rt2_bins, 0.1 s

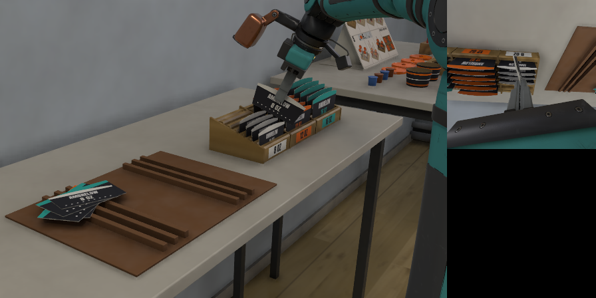R 489 -441 140, 42 -2 -91, -20 97 -12, 0. Camera 16 602 430, 48 -81 -34, -86 -51 2

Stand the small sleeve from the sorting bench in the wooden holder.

0 137 127 131 122 143 154 255
